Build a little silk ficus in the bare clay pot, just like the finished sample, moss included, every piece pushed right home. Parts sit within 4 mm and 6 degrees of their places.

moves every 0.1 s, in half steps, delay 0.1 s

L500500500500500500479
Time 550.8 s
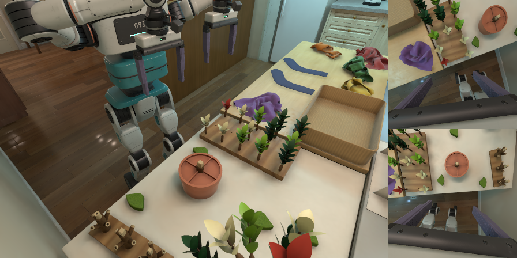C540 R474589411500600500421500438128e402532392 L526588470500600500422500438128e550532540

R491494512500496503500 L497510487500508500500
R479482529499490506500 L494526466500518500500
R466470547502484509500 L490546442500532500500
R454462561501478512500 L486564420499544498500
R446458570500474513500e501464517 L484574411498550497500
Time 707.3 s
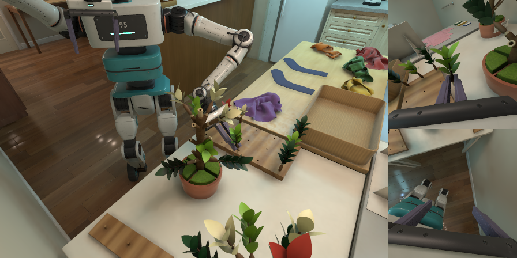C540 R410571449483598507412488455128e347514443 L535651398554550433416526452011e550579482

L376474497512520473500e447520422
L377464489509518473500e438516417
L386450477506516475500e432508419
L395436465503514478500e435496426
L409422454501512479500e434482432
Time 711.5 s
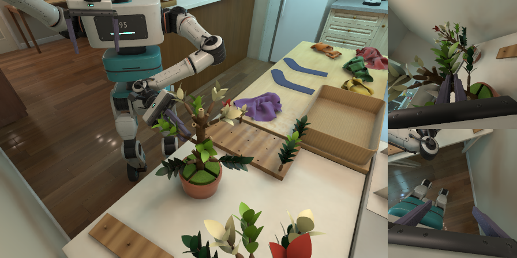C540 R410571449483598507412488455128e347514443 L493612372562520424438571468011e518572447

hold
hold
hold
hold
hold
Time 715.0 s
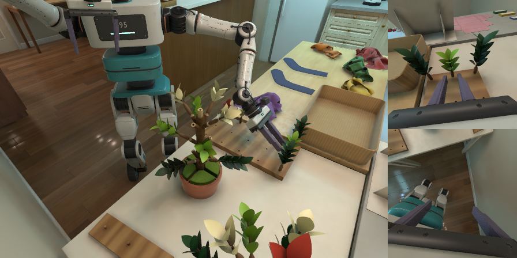C540 R410571449483598507412488455128e347514443 L590658404561561450437500422032e557574498

L515518486
L519524482
L524524482
L521520484
L516516488
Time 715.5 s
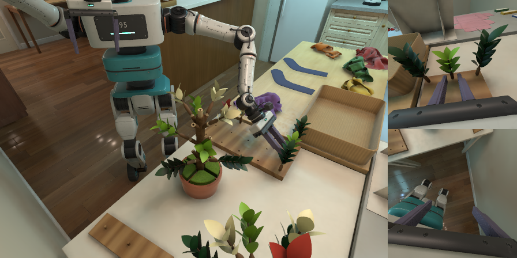C540 R410571449483598507412488455128e347514443 L594663400561561450437500422032e555577493

L509510493
L506506495
hold
hold
L500500500500500500468
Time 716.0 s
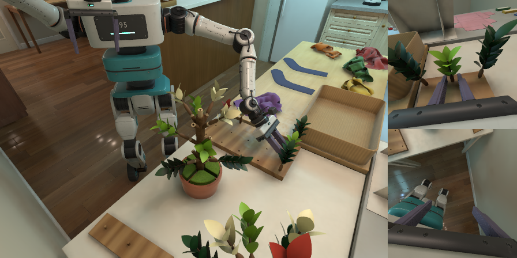C540 R410571449483598507412488455128e347514443 L596666398561562450437500422032e555579491

hold
hold
hold
hold
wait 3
L500492500
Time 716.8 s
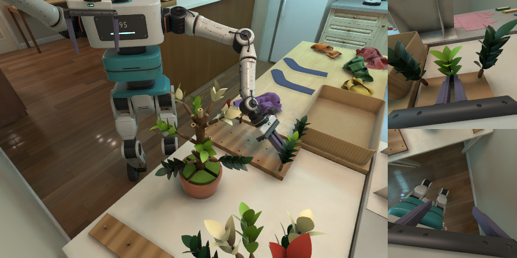C540 R410571449483598507412488455128e347514443 L596666398561561450437500422011e555579491

L500482500
L501472502
L495464504500500503500e509476515
L467458516495500509500e515466536
L431452526485502517500
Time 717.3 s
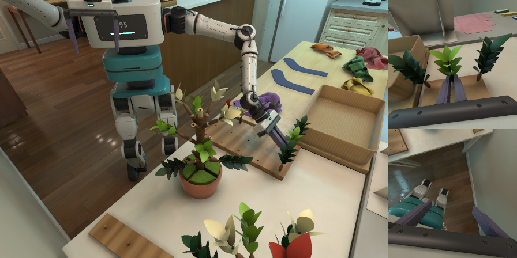C540 R410571449483598507412488455128e347514443 L593658399559563449437497422011e557573496

L409444517477516526500
L398434496473534531500
L392432472472544532500
L390434454471548531500
L392438440471548531500
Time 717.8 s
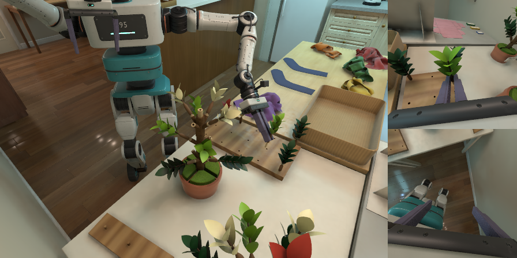C540 R410571449483598507412488455128e347514443 L566641397524559423423462448011e560566514

L401444435474546528500
L427454448480536520500
L453466468487522513500
L464472480492516509500
L465474481493516508500e501484482
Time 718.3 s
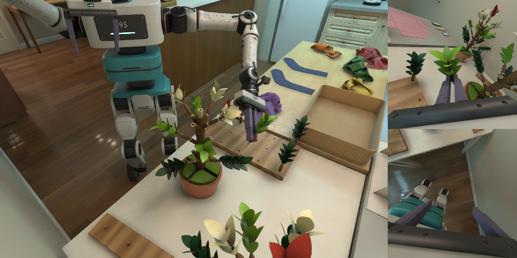C540 R410571449483598507412488455128e347514443 L548630385490547412421443478011e560565512

Re500496500 L468474479493516508500e499474476
Re501498502 L463468478492518509500e498474474
L439450474487528513500e495480471
L419430467485536517500e496484462
L414436468488536517500e494490456
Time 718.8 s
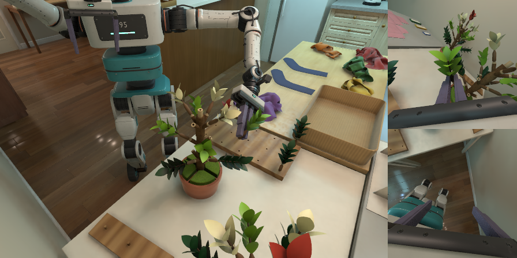C540 R410571449483598507412488455128e347514443 L533617378465535413426433503011e559559504

L426450474491532515500e494500459
L448466482493524511500e494504469
L469478489496514505500e497506480
L482484494498506504500e498504491
L490492497500504503500e499502496
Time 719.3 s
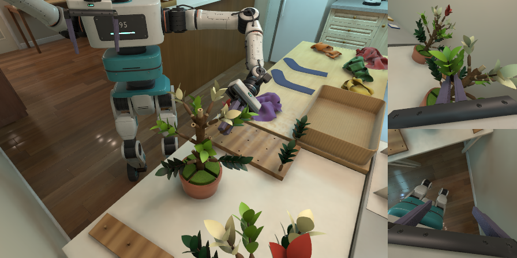C540 R410571449483598507412488455128e347514443 L520608374447527420434428520011e558560497

Le500502500
L500500500
hold
hold
L500500500
L497502500498498497500
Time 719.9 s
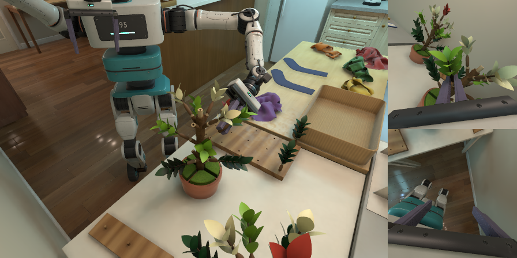C540 R410571449483598507412488455128e347514443 L520608374446527420434427520011e558560496

L494502502496496495500
L493504501
L492508499
L489510499
L492508499
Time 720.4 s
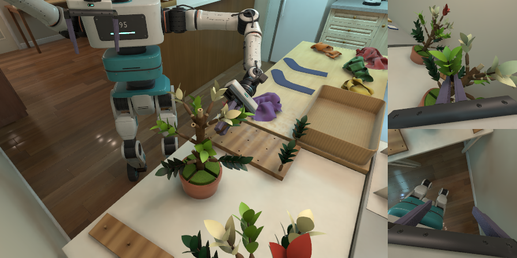C540 R410571449483598507412488455128e347514443 L518609374448527419432429520011e558561497

L492506499
L492508499
L492508499
L493508501
L493508501
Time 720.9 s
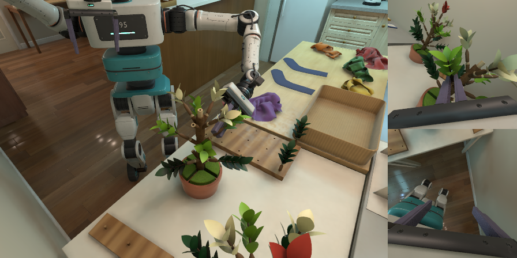C540 R410571449483598507412488455128e347514443 L515612373448527419432429520011e558562496

L492506499
L492506499
L492508499
hold
L498504501502500499500
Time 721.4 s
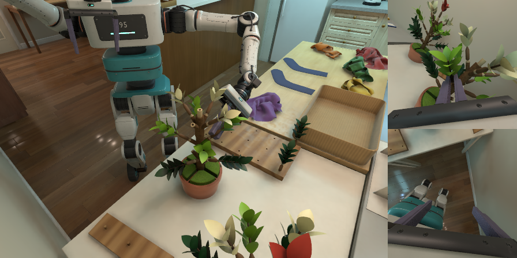C540 R410571449483598507412488455128e347514443 L514613373448526419433429521011e558563495

L498504501
hold
L498504501502500499514
hold
hold
hold
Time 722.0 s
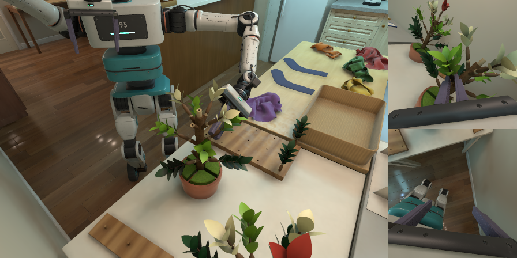C540 R410571449483598507412488455128e347514443 L513613373448527419432429520025e558563496

hold
hold
hold
hold
hold
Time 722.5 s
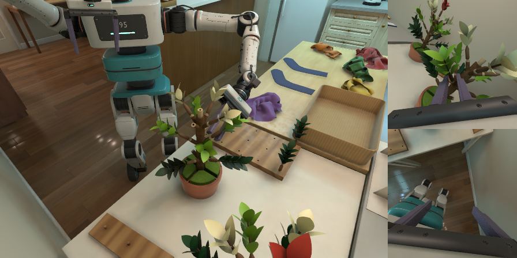C540 R410571449483598507412488455128e347514443 L513613373448527419432429520025e558563496

L508496514
L521498530499500498500
L534520544502496493500
L546546550507492487500
L564570536511484479500
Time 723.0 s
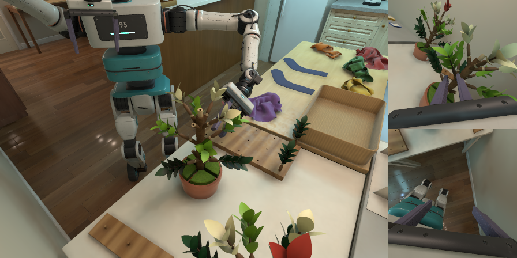C540 R410571449483598507412488455128e347514443 L520617382452532418428433516025e560563504

L580588519515474473507
L589592510515470471500
L591588510517468469500
L594588510518468468500
L596588509520468467500
